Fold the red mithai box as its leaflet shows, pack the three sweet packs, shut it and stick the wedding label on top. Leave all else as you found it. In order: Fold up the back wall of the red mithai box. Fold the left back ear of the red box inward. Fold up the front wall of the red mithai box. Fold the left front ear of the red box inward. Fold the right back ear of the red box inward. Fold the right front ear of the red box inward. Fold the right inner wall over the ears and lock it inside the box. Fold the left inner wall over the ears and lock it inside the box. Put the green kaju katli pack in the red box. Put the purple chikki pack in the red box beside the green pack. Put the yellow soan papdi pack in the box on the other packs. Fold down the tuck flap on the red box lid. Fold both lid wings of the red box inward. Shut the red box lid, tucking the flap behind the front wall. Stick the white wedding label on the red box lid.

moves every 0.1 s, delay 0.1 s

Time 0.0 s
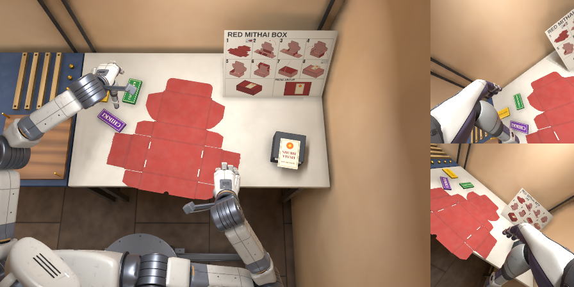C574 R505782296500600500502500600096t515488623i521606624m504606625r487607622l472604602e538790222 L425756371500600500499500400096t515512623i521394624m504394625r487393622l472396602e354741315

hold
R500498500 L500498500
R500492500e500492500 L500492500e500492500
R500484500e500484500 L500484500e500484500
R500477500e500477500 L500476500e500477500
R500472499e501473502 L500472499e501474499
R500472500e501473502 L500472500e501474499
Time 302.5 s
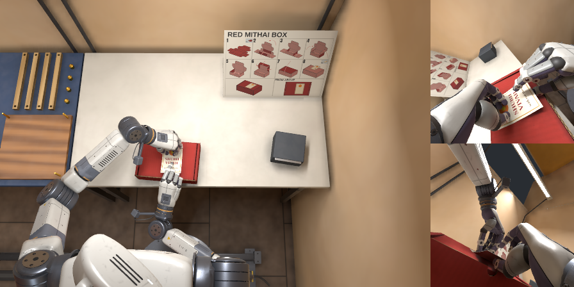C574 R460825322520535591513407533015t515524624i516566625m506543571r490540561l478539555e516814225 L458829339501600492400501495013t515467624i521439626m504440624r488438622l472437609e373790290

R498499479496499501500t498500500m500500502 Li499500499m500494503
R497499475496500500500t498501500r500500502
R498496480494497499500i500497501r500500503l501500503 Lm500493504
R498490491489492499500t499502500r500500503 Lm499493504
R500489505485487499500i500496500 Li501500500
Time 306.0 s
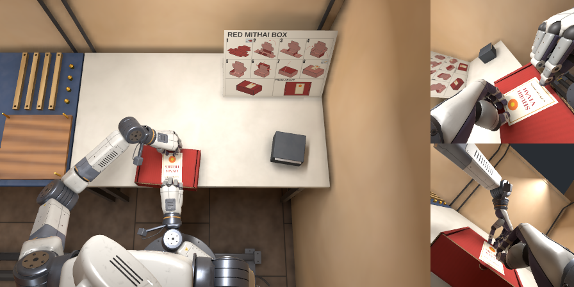C574 R458822309497569572497428569000t515540624i517551625m507544571r490540563l479540557e529809210 L458828338501600492400501496013t515467624i521439625m504440625r488438622l472437609e373790290

R499495492t501504499i501496499r500501498l500501499 Lm500494502
R500498496
hold
Lm500494503
hold
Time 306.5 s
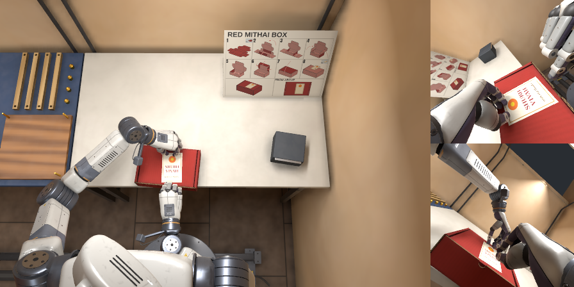C574 R457821305497569572497428569000t514539624i518551625m507544568r491541560l479541555e530808207 L458829338501600492400501495013t515467624i521439625m504439625r488438622l472437609e373790290

hold
Rt500503498
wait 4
R506499503499500500500t501502499i500498499r499500501e507499503 L498502501
R514497505498500500500t500497500i499505500m500500502r500500502l500500501 L498498501
R526494507497500500500t500491501i498513501m500500505r500500502l500498503 L499493499m499495503
R533493508496500500500t500489501i498515501m500500505r500500502l500499504 L501489494m499497502
R539491509495500500500r500500502l501499503 L503488478500502501500m500502499
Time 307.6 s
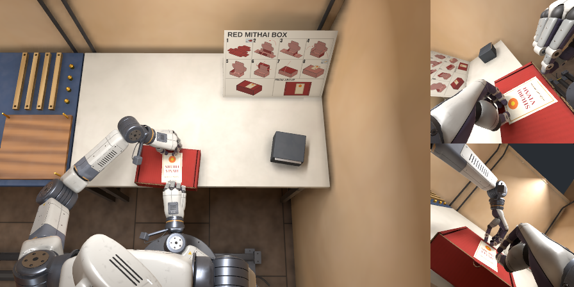C574 R464819307497571570497430571002t514534624i516558626m507543572r490541562l478539557e537806207 L458827338501600492400500495016t515467624i521439625m504434628r488438622l472437609e373789290

R541491509495500499500t500496500i499505500r500500502l500500502 L504491464501503500500m501505497
R540491510495501499500t500487500i499513500r500500502e536484509 L503497457501503500500
R539491512495501499500t500485500i499516500e536483512 L501501459501502500500
R539492516495501500500r500499501e536482515 L499504464
R539494518494500500500i500506499r500499501 L499505471
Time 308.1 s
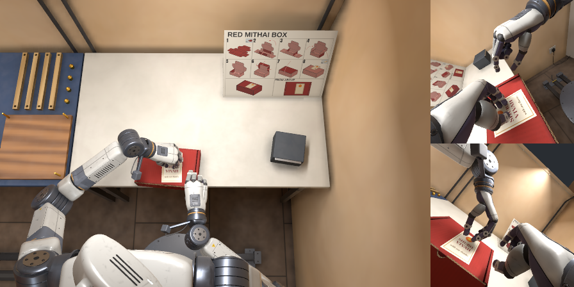C574 R481816311497576564497435576025t514519625i515575626m507544574r490541565l478539560e550800210 L459824323500600493400500499013t515468624i521439625m504438625r488438622l472437609e368792285

R539494519494500500500 L499507480
R538493520494500499500t501499500 L500509488
R538494520495500499500i501499500 L499511495
R538494520495500499500i500499500 L499511499
R537494519495501500500 L499509500
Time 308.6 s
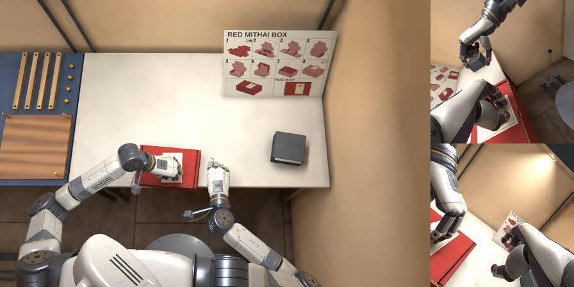C574 R500813319497582557496443582034t515513624i515581625m507544574r490540566l478539560e567789218 L458828314500600493400500499013t515468624i521439625m504439625r488438622l472437609e365795280

R535494518495501500500e528467517 L500507500
R529496515495500500500e522472514
R521497511e515478510 Lt500499500m500498501
R511499506498500499500 Lt501493498i499502499m500500501
Lt501487496i499506498m500501500
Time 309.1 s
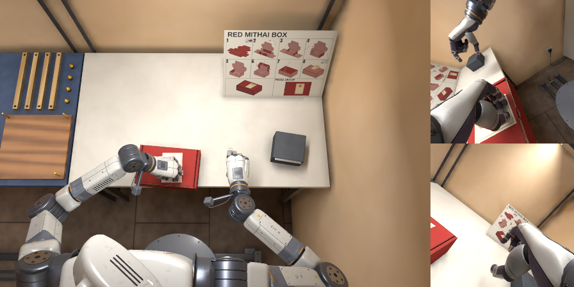C574 R515811326497586550496450586034t515513624i515580625m507544574r490540566l478539560e579775225 L458830314500600494400500499013t515468624i521439625m504440624r488438622l472437609e365795279

Lt502485495i499507498m500502500
hold
Lt500496499
Lt499512504i501495502m499498502
Lm499497503
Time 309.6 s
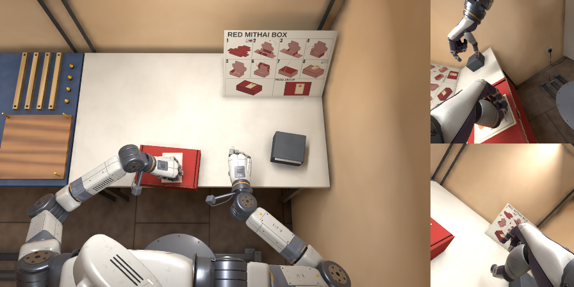C574 R516810327498587550496450587034t515513624i515580625m507544574r490540566l478539560e580774225 L459830314501600494400501499000t516455621i520444624m504442623r488438622l472437609e365795279

R499500500 Lm499496503
hold
Lt500503501m500495503
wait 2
L499505503t499503501m500494503
L499505506
L499505511t499504500m500493503
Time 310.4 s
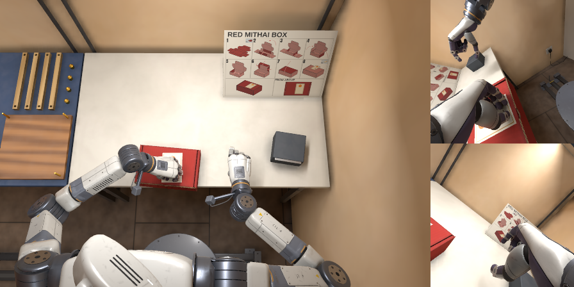C574 R516810327498587550496450587034t515513624i515580625m507544574r490540566l478539560e580774225 L459829314501600494400501499010t516466624i521439625m504441624r488438622l472437609e365795279

L499505515
L499505518t498503500
L499505518m499493504
L499505517
L499506516m499493504
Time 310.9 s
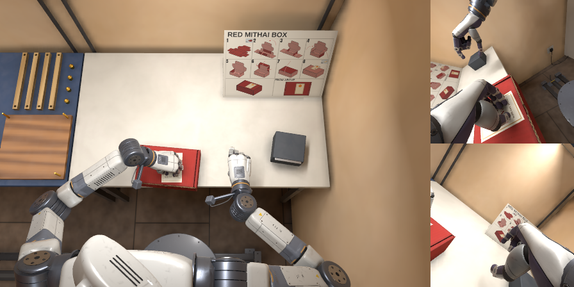C574 R516810327498587550496450587034t515513624i515580625m507544574r490540566l478539560e580774225 L459829319501600494400501499014t515469624i521439625m505440624r488438622l472437609e367794282

L499506515t499500500m499492504
L499506512t499499500
L498506508
Lt500498500
Lm499491504
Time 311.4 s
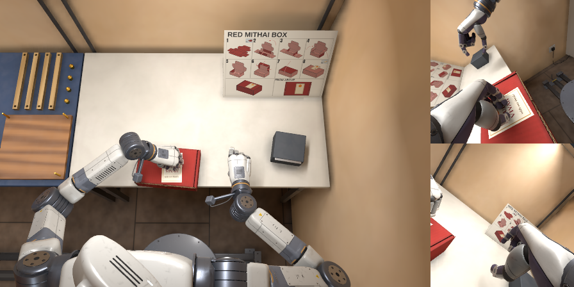C574 R516810327498587550496450587034t515513624i515580625m507544574r490540566l478539560e580774225 L459829324501600494400501499013t514468624i521439625m504440625r488438622l472437609e369793284

hold
L499507502
L499505502
L499501501
L499496499m499492505
L499491498
L500489492500497499500t500502500i500498500m499493502r500499500l500498500
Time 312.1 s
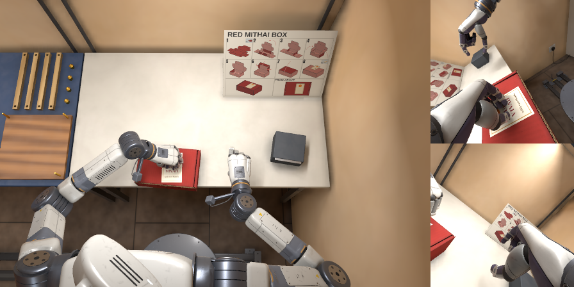C574 R516810327498587550496450587034t515513624i515580625m507544574r490540566l478539560e580774225 L458828325500600494400500499014t515467624i521439625m504437627r488438622l472437609e368793285

L500489483501492496500m500501498
L499493472503487494500t500504500i500496500m501503496r500496500l500496500
L499496466504484492500
L499498463504482492500t501505500i500495500m501499498r500495500l501495500
L501499461504481491500
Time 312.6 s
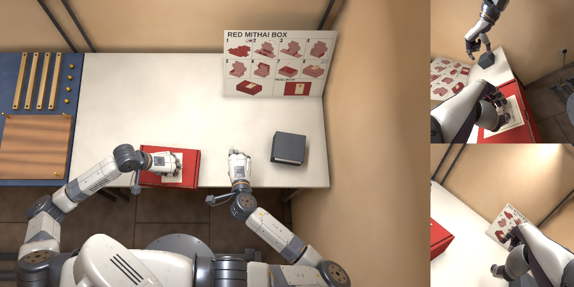C574 R516810327498587550496450587034t515513624i515580625m507544574r490540566l478539560e580774225 L458824316508600497401507485020t514471624i521436625m504434626r488435622l472433609e362796276

L501499460504481491500t500505500i500496500m500496500r500496500l500495500
L502500460504481491500t500503500l500497500
L501502464504482492500t500505500i500495500m500496500r500495500l500495500
L501507472505483493500m500497500l500497500
L500513480505484494500t500505500i500495500m500495500r500495500l500495500
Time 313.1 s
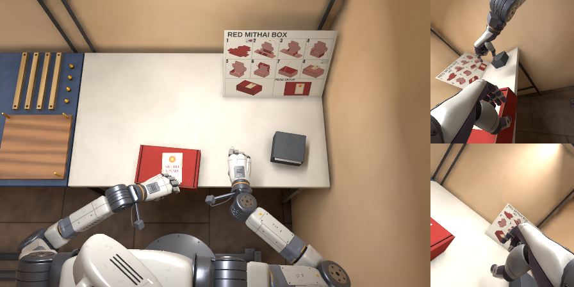C574 R516810327498587550496450587034t515513624i515580625m507544574r490540566l478539560e580774225 L459824298522597508413523456031t515476624i521430625m504430625r488429622l473427609e356804249

L500517486505485494500
L500520490506485495500t500505500i500495500m500495500r500495500l500495500
L501521491506485495500
L501521491506486496500t500505500i500495500m500495500r500495500l500495500
L501520493505487496500t500504500
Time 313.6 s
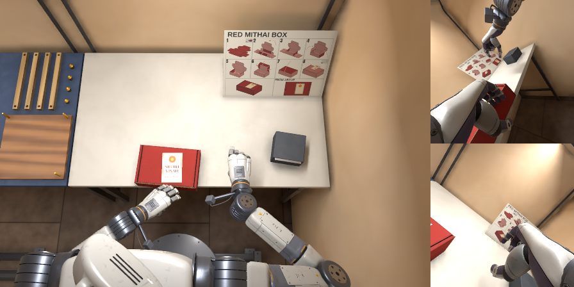C574 R516810327498587550496450587034t515513624i515580625m507544574r490540566l478539560e580774225 L460832291527593523430536438045t515483624i521423625m504423625r488422622l472420609e361806220

L501521499504490497500
L502522507
L502519514502498500500
L502513518501499500500
L501508518
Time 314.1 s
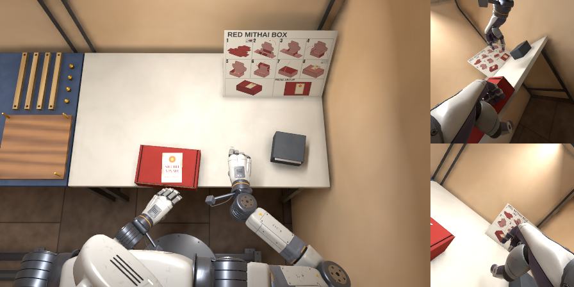C574 R516810327498587550496450587034t515513624i515580625m507544574r490540566l478539560e580774225 L460841292528591532441542431052t515487624i521420625m504420626r488419622l472417609e369806207

L501503518
L501501518
L502500518
L502500517
L501500514
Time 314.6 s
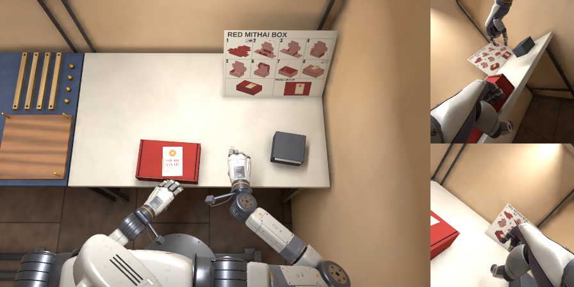C574 R516810327498587550496450587034t515513624i515580625m507544574r490540566l478539560e580774225 L461843301527591533441543431052t515487624i521420625m504420626r488419622l473418609e371809216

L501500509l498499500
L500500504
hold
Ll499498500
hold
hold
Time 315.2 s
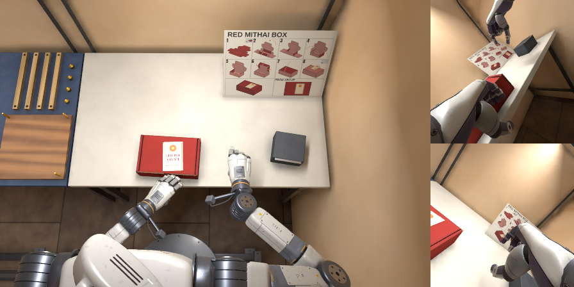C574 R516810327498587550496450587034t515513624i515580625m507544574r490540566l478539560e580774225 L461843304527591532441542431052t515487624i521420625m504420626r488419622l472417609e371810219

L499497497
L497492493i500499500m500499500r500499500
L492483492499501501500l500499500
L486474495499502501500t500502500i500498500m500498500r500498500l501499500
L478464502498504502500
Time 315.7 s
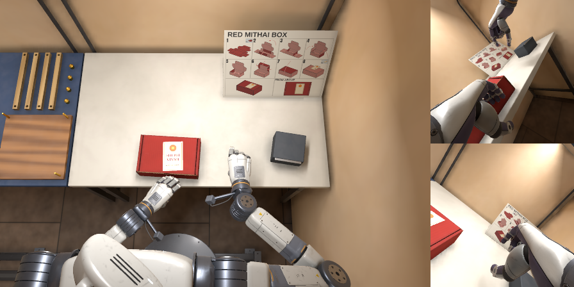C574 R516810327498587550496450587034t515513624i515580625m507544574r490540566l478539560e580774225 L460839302527591532441542431053t515487624i522419625m504419625r488419622l472415609e369809217

L471458510497505502500t500504500i499496500m500496500r500496500l501497500
L464461518497505503500m500497500l500498500
L459469523497504502500t500505500i500495500m500496500r500495500l500496500
L455477526498504501500m500497500l500498500
L452480528499503501500t500505500i500496500m500495500r500496500l500498500
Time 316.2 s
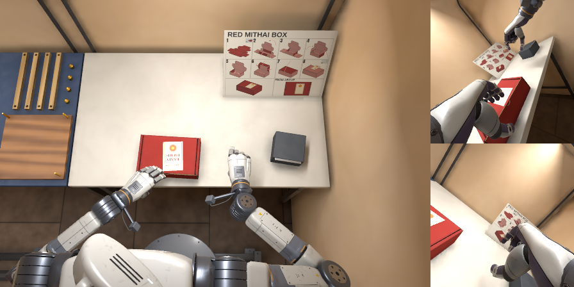C574 R516810327498587550496450587034t515513624i515580625m507544574r490540566l478539560e580774225 L444822309526593526434537434063t515492624i521414626m504414625r488413622l473411609e351802232

L451483530499503501500i500497500l500498499
L451483531499503501500t500505500i500496500m500495500r500496500l500496498
L452483531499503501500i500497500m500497500
L454483529499503501500t500504500i500496500m500497500r500496500l499494498
L460486524
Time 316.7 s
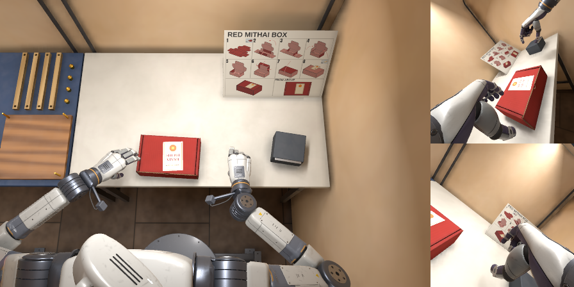C574 R516810327498587550496450587034t515513624i515580625m507544574r490540566l478539560e580774225 L421813323526594524430535437074t515498624i521409626m504408625r488408622l473410609e328781245

L468489519499502500500
L482494511
L493497505
hold
hold
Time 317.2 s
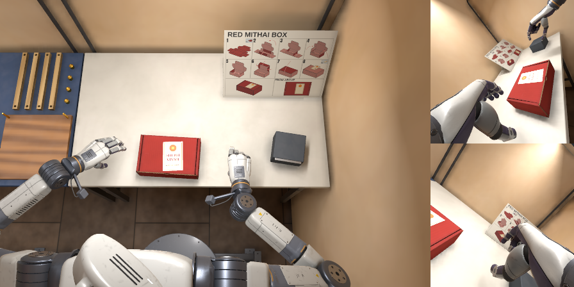C574 R516810327498587550496450587034t515513624i515580625m507544574r490540566l478539560e580774225 L410809330526594522429534439078t514500624i521407626m504407625r488406622l472405607e320766249

hold
hold
hold
hold
hold
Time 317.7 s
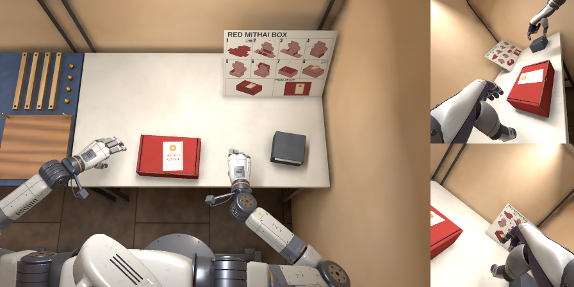C574 R516810327498587550496450587034t515513624i515580625m507544574r490540566l478539560e580774225 L410809330526594522429534439078t514500624i521407626m504407625r488406622l472405607e320766249

hold
hold
hold
hold
hold
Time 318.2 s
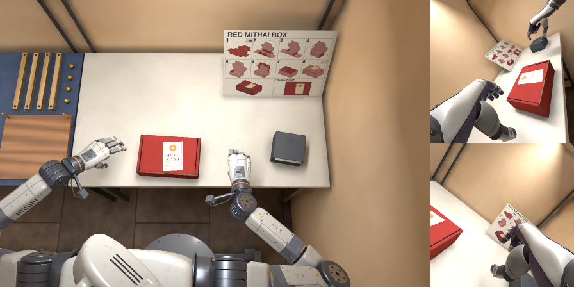C574 R516810327498587550496450587034t515513624i515580625m507544574r490540566l478539560e580774225 L410809330526594522429534439078t514500624i521407626m504407625r488406622l472405607e320766249

done
